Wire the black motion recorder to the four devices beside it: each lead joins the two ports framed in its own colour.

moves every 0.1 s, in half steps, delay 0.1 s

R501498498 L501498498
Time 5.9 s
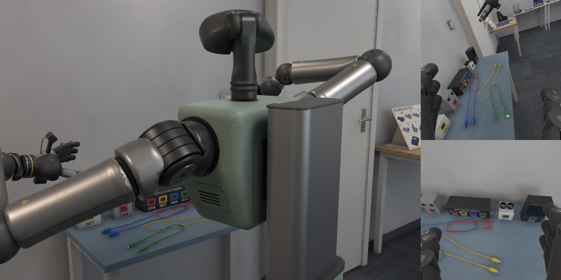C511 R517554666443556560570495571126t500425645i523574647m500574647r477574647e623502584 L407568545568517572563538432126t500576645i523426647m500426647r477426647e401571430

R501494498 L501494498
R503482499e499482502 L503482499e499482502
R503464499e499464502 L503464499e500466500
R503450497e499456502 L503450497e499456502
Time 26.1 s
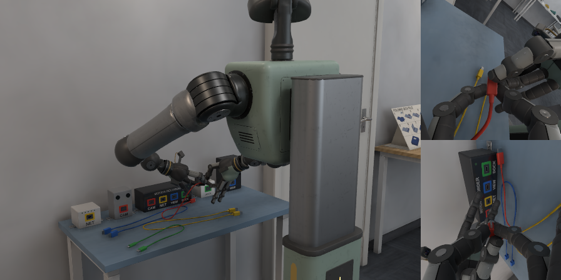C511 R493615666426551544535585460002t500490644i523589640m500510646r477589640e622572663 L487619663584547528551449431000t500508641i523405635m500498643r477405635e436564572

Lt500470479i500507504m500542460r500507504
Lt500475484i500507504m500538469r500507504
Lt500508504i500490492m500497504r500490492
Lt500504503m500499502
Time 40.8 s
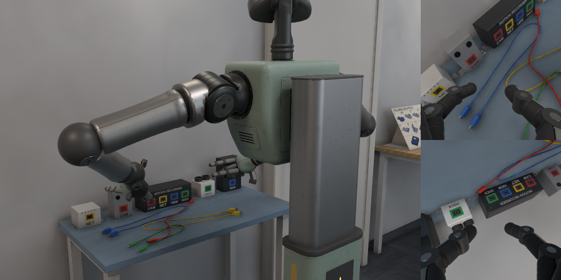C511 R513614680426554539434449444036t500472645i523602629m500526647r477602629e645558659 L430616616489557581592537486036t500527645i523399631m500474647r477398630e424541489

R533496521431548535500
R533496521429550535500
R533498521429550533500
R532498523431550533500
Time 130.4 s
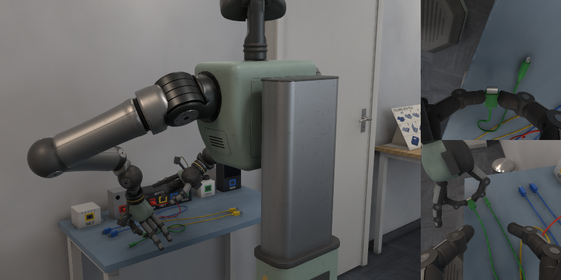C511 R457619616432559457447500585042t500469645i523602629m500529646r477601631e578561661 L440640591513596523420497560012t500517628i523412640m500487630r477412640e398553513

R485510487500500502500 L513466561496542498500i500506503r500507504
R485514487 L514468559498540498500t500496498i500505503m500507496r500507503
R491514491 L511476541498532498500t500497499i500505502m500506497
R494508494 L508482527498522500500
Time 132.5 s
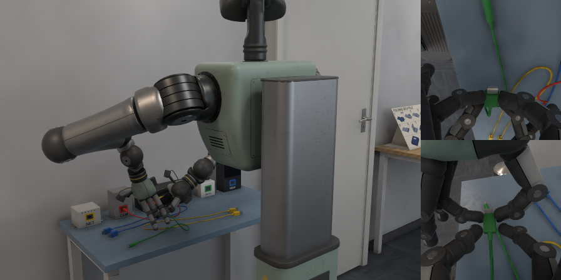C511 R448629611430555455447503585017t500481645i523602629m500516646r477601631e571568657 L443631606522596514447500585012t500517629i523422646m500487630r477422645e398550531

Rt500502500m500495500
Rm500499500
Rt500515493i500497502m500477488r500500499
Rt500529484i500495505m500459472r500497502
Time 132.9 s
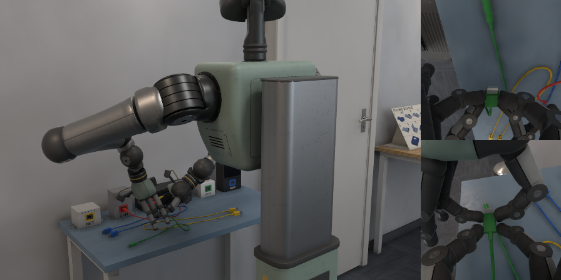C511 R448629611430555455447503585012t500483645i523602630m500513646r477600631e571568657 L443631606522596514447500585012t500517629i523422646m500487630r477422645e398550531

Rt500537476i500494505m500452459r500494504
Rt500536476i500494505m500452459r500495504
Rt500536476i500494505m500451458r500496503 Lt500497499m500505498
Ri500493505r500498501 Lt500499499m500502499
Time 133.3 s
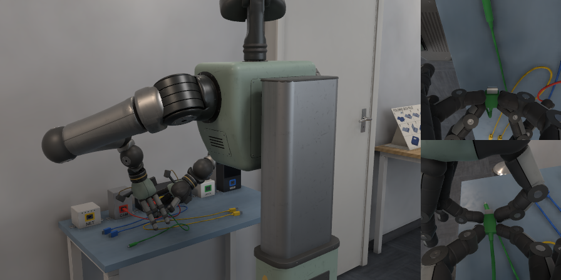C511 R448629611430555455447503585009t500485643i523595636m500512645r477591639e571568657 L444631606522596514447500585012t500517629i523422646m500487630r477422645e398550531

Ri500493505 Lt500501500m500499500
hold
Ri500495503r500502499 Lt500501500m500499500
Lt500501500m500499500
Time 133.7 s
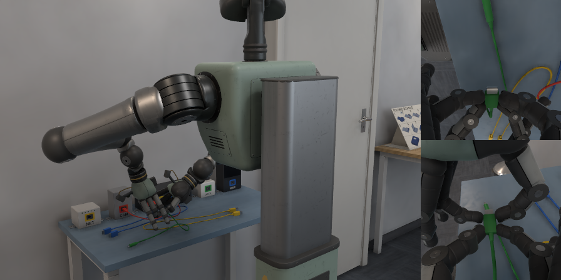C511 R448629611430555455447503585009t500485643i523588641m500513645r477586642e571568657 L443631606522596514447500585015t500519629i523422646m500485630r477422645e398550531

Lt500503500m500497500
Rt500535477i500497501 Lt500507500i500492496m500493500r500492496
Lt500511500i500486492m500490500r500486492
Ri500497502 Lt500507500i500483489m500491500r500483489
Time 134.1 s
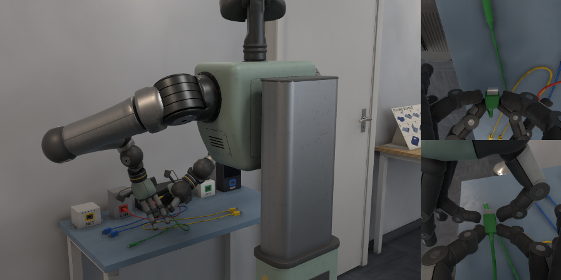C511 R448629611430555455447503585009t500485643i523583643m500513645r477589640e571568657 L443631606522596514447500585026t500524629i523416642m500480630r477416642e398550531

Ri500496502 Li500484489r500487491
Li500488491r500489492
Ri500499500m500450457 Li500492494
Ri500499500 Lr500495496
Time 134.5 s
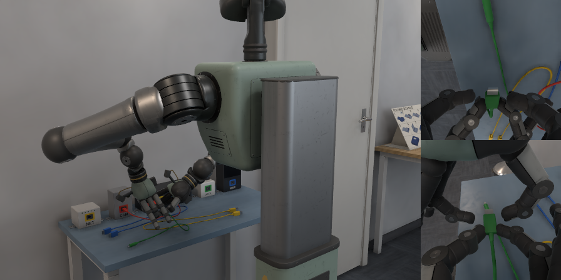C511 R448629611430555455447503585009t500485643i523580644m500513645r477589640e571568657 L443631606522596514447500585036t500528629i523400631m500474630r477401632e398550531

Ri500498501 Li500498498r500496497
hold
hold
L498490498i500497497
L496480496e492478499
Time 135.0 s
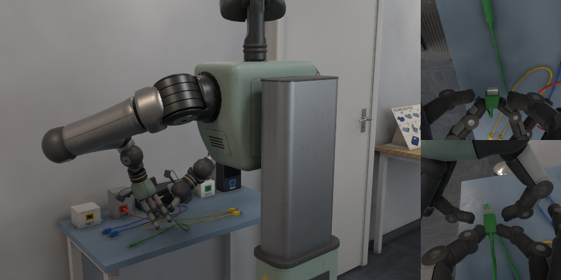C511 R448629611430555455447503585009t500485643i523578645m500513645r477589640e571568657 L443631606522596514447500585036t500528629i523400632m500474630r477397629e398550531

L492460493e486460499
R504500502500502500500 L489446491e482450495
R509502517500510500500 L487450489500486498500e485454487
R517502535500522500500 L485464491500468496500e490472477
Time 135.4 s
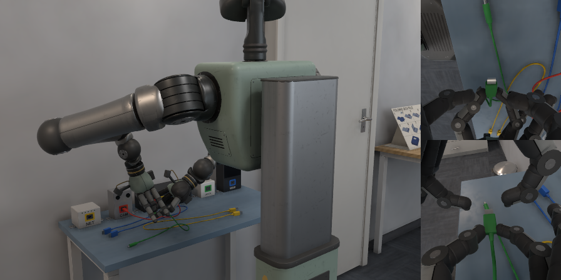C511 R448629612430555456448503586009t500485643i523578645m500513645r477589640e572569657 L441623605522596515446500584036t500528629i523400631m500474630r477397629e395540529

R526506554500534500500 L481480493501444492500e493490463
R535510571500542498500 L478490494501422488500
R536510579500544498500 L476494494501410484500
R534510579500546500500 L474494494503408482500
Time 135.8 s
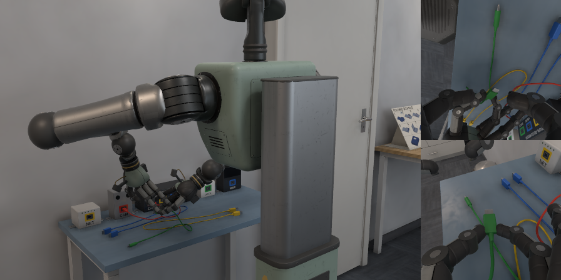C511 R454631625421556475472503596009t500485643i523578645m500513645r477589640e585570655 L436619604519595525414504550036t500528629i523400631m500474630r477397629e394540519

R534512579500548498500e545502487 L474496494506408478500
R534512579502546498500 L474496494506410474500
R534512581502546498500 L474496494508412471500
R534512579502546498500 L474496494509412467500
